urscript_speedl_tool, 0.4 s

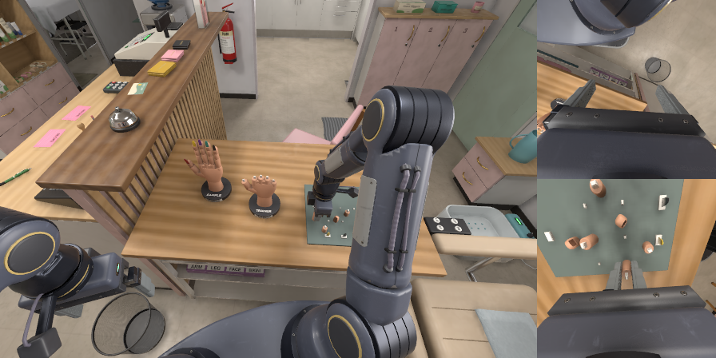R 170 691 429, 0 100 0, -5 0 -100, 17. L -274 447 103, 0 100 0, -96 0 -27, 110. Camera 738, 0 76 65, 100 0 0

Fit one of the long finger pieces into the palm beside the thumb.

speedl(in_tool([-0.128, -0.036, -0.175, 0.00, 0.00, 0.00]), a=5) # right
rq_move(254) # right
speedl(in_tool([0.001, 0.000, 0.000, 0.00, 0.00, 0.00]), a=5) # left
rq_move(0) # left
